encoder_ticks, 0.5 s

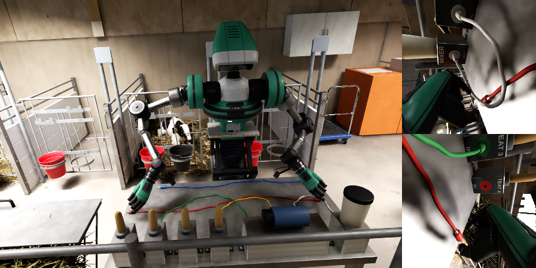R joints 22 79 -59 106 2 -58 52, 409 -508 36, -1 -67 -74, 100 1 -1, 22, tips 15 21 124, 15 72 125, 6 43 74, -10 40 66, -22 39 59. L joints -5 42 -25 118 -21 -81 27, 394 348 44, -1 68 -74, -100 -2 0, 21, tips 15 -22 124, 15 -72 126, 6 -44 74, -10 -40 66, -21 -39 60. Torso joints 350. Base. Camera 1268 -178 771, -91 -1 -41, 2 100 -5
2293,2944,1378,3252,2067,1389,2645,22,15,21,124,15,72,125,6,43,74,-10,40,66,-22,39,59,1987,2524,1759,3386,1811,1126,2359,21,15,-22,124,15,-72,126,6,-44,74,-10,-40,66,-21,-39,60,350,0,0,2048

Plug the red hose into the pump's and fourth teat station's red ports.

2294,2943,1378,3251,2067,1388,2644,22,15,21,124,15,72,125,6,43,74,-10,40,66,-22,39,59,1944,2594,1795,3424,1864,1189,2340,21,15,-22,124,16,-72,126,6,-44,74,-10,-40,66,-21,-39,60,350,0,0,2048
